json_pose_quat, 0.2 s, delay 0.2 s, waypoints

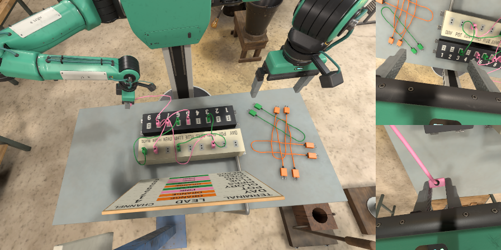R 362 -237 180, 2 -38 -92, 100 7 0, 24. L 544 278 416, 0 0 -100, 0 -100 0, 110. Camera 818 36 818, -44 -2 -90, 9 99 -7
{"right": {"position": [0.362, -0.237, 0.180], "rotation": [0.142, 0.669, 0.717, -0.134], "gripper": 0.024}, "left": {"position": [0.544, 0.278, 0.416], "rotation": [0.000, 1.000, 0.000, -0.001], "gripper": 0.110}}

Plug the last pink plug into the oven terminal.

{"right": {"position": [0.426, -0.155, 0.212], "rotation": [-0.010, 0.698, 0.716, 0.009], "gripper": 0.000}, "left": {"position": [0.545, 0.278, 0.416]}}
